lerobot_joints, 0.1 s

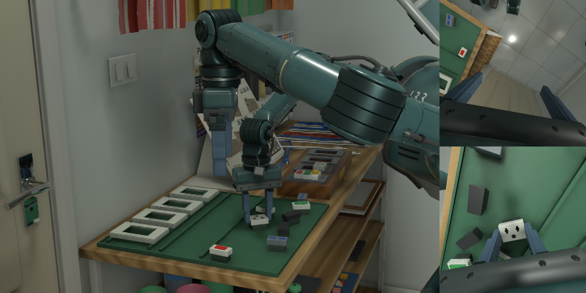R joints 99 47 -116 110 -90 69 -48, 421 -206 858, -1 1 -100, 95 33 -1, 43. L joints 116 42 -92 92 -70 104 -128, 462 207 1122, 0 0 -100, 0 100 0, 110. Torso joints 370. Base. Camera 373 1166 1396, 9 -96 -26, -100 -9 -3
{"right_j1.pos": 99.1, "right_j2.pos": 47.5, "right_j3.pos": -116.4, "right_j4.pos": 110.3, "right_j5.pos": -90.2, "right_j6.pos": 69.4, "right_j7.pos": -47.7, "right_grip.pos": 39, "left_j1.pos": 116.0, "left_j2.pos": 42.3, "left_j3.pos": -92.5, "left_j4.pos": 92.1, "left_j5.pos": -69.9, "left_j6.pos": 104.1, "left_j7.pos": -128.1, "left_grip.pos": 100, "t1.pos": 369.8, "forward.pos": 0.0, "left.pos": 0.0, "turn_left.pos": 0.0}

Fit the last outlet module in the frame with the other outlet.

{"right_j1.pos": 99.9, "right_j2.pos": 47.7, "right_j3.pos": -115.8, "right_j4.pos": 110.7, "right_j5.pos": -89.4, "right_j6.pos": 70.3, "right_j7.pos": -47.9, "right_grip.pos": 30, "left_j1.pos": 116.0, "left_j2.pos": 42.3, "left_j3.pos": -92.5, "left_j4.pos": 92.1, "left_j5.pos": -69.9, "left_j6.pos": 104.1, "left_j7.pos": -128.1, "left_grip.pos": 100, "t1.pos": 369.9, "forward.pos": -0.1, "left.pos": 0.0, "turn_left.pos": 0.0}
